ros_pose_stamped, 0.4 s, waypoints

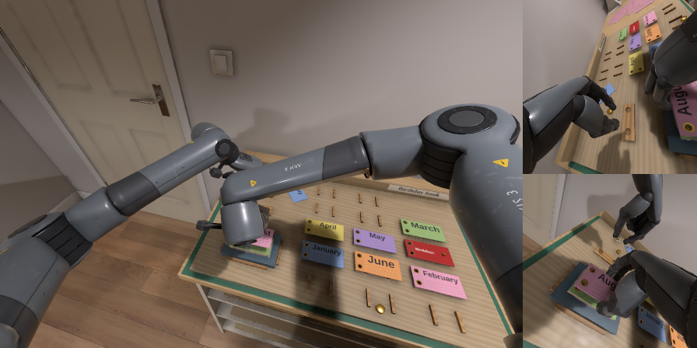R 466 40 85, -2 1 -100, 98 -22 -2, 53, tips 17 12 123, 27 82 125, 6 82 124, -13 42 56. L 602 44 122, 0 0 -100, -28 96 0, 7, tips 17 -29 123, 25 -63 125, 6 -44 75, -13 -40 67. Base. Camera 133 3 624, 73 2 -68, 3 -100 0
right_pose: {position: {x: 0.4659, y: 0.0400, z: 0.0853}, orientation: {x: -0.780, y: -0.626, z: 0.005, w: 0.008}}
right_gripper: {position: 0.0535}
right_thumb: {thumb_x: 0.0168, thumb_y: 0.0118, thumb_z: 0.1234}
right_index: {index_x: 0.0267, index_y: 0.0816, index_z: 0.1248}
right_middle: {middle_x: 0.0056, middle_y: 0.0818, middle_z: 0.1244}
right_ring: {ring_x: -0.0135, ring_y: 0.0420, ring_z: 0.0563}
left_pose: {position: {x: 0.6021, y: 0.0436, z: 0.1222}, orientation: {x: 0.142, y: -0.990, z: 0.002, w: 0.001}}
left_gripper: {position: 0.0073}
left_thumb: {thumb_x: 0.0170, thumb_y: -0.0295, thumb_z: 0.1231}
left_index: {index_x: 0.0249, index_y: -0.0629, index_z: 0.1251}
left_middle: {middle_x: 0.0056, middle_y: -0.0436, middle_z: 0.0750}
left_ring: {ring_x: -0.0131, ring_y: -0.0399, ring_z: 0.0669}
base: {forward: 0.0000, left: 0.0000, turn_left: 0.000}

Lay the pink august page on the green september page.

right_pose: {position: {x: 0.4662, y: 0.0404, z: 0.0726}, orientation: {x: -0.780, y: -0.626, z: 0.005, w: 0.008}}
right_gripper: {position: 0.0388}
right_thumb: {thumb_x: 0.0177, thumb_y: 0.0224, thumb_z: 0.1226}
right_index: {index_x: 0.0268, index_y: 0.0750, index_z: 0.1245}
right_middle: {middle_x: 0.0056, middle_y: 0.0765, middle_z: 0.1237}
right_ring: {ring_x: -0.0134, ring_y: 0.0420, ring_z: 0.0563}
left_pose: {position: {x: 0.6021, y: 0.0435, z: 0.1223}, orientation: {x: 0.142, y: -0.990, z: 0.001, w: 0.001}}
left_gripper: {position: 0.0076}
left_thumb: {thumb_x: 0.0170, thumb_y: -0.0288, thumb_z: 0.1231}
left_index: {index_x: 0.0253, index_y: -0.0629, index_z: 0.1251}
left_middle: {middle_x: 0.0056, middle_y: -0.0442, middle_z: 0.0744}
left_ring: {ring_x: -0.0133, ring_y: -0.0403, ring_z: 0.0664}
